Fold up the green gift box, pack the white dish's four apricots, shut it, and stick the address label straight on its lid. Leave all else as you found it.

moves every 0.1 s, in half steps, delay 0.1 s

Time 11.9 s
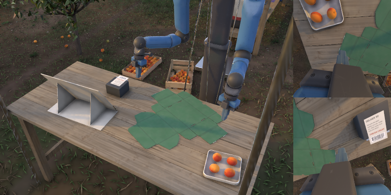C538 R477741618491599491430500572000e548692666 L587739515489599493430497571000e625691590

R596516449496510501500 L442522556497512506500
R594518451494510501500 L442520556497512506500
R596518451494510501500 L439520558497510506500
R594516449494510501500 L442520556497510504500
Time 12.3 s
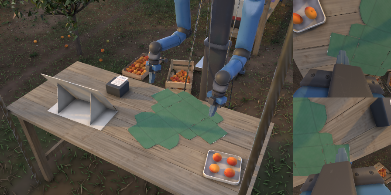C538 R501745606488599488437501578000e551689680 L572745529484598492437496578000e627692599

R592516450494510501500 L446520551497510504500
R585516455494508501500 L453516544497508504500
R564514464496506501500 L467510532497506504500
R542510476498504500500 L479506521499504504500
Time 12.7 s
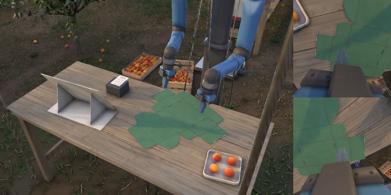C538 R519748597485598486442503581000e543689684 L562748539482598491442497581000e628692602

R522504487 L490504511
hold
hold
hold
R500516500 L500516500
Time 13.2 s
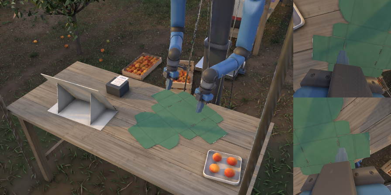C538 R522749596485598486443503582000e542689683 L560749540481598491443496582000e628692602

R502536498 L500536500
R505562497 L502562498
R505582497 L504582499
R504586499 L504586499
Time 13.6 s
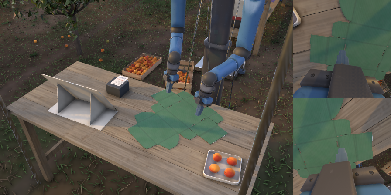C538 R522757595485598486443503582000e541690682 L561757540481598491443496582000e628692602

R504578501 L504578499
R502558500 L502558500
R502540500 L502540500
R502530500 L500530500
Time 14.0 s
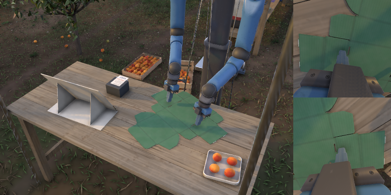C538 R523774595485598486443503582000e541691679 L561774540481598491443496582000e626692600

R500522500 L500522500
R500514500 L500514500
R500514500500500500500
hold
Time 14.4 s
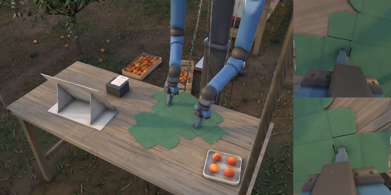C538 R523777595485598485443504582000e540691677 L561777540480598490443497582000e625692598

hold
R491514491502496500500 L504514499500494500500
R483514477500488500500 L508514497500486500500
R470514457500480500500 L515516494502480498500
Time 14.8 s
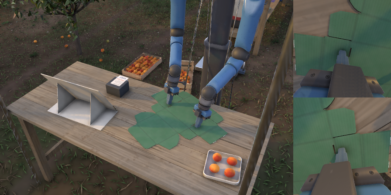C538 R523777594485598485441503580000e541691676 L562777540481597489440497580000e625692599

R459514444500476500500 L519516495502476498500
R455514433498472502500 L517516494502474498500
R457514429498472502500 L519516495502474498500
R464514436498472500500 L516516498502474498500
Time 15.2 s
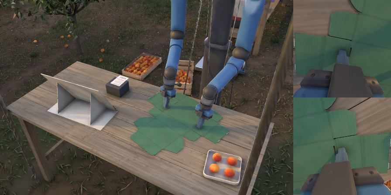C538 R515777583489598483426503568000e539692664 L565777538482597486427497568000e627692600

R468514439498472502500 L518516502502474498500
R473514446498478502500 L514516504502478498500
R480514459498486502500 L512516504503482496500
R485514474496492501500
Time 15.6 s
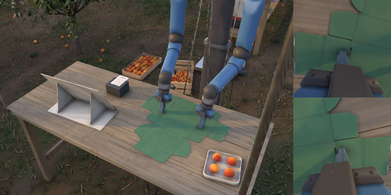C538 R510777573492598482416503554000e537692654 L567777538485597483416496554000e628692601

hold
hold
hold
R495502491 L506502501
